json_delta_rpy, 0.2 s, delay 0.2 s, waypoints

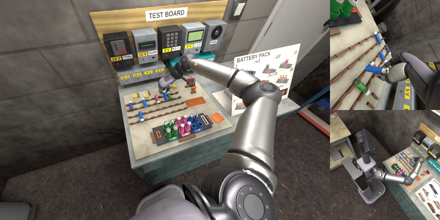R 548 -233 938, 24 -3 -97, 10 99 0, 5, tips 13 28 105, 13 54 106, 6 37 57, -8 35 50. Base. Head -25 52. Camera 119 -35 1386, 56 -26 -79, -42 -91 0

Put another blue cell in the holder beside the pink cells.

{"arm": {"position": {"x": -4.6, "y": 0.8, "z": 17.2}, "rotation": {"roll": 0.0, "pitch": 0.6, "yaw": 0.0}, "grip": 0.00, "thumb": {"thumb_x": 1.0, "thumb_y": 7.2, "thumb_z": -1.9}, "index": {"index_x": 0.9, "index_y": -6.7, "index_z": -1.4}, "middle": {"middle_x": -0.1, "middle_y": 0.0, "middle_z": -0.1}, "ring": {"ring_x": 0.0, "ring_y": 0.0, "ring_z": -0.1}}, "base": {"forward": -0.5, "left": -0.2, "turn_left": 0.0}}
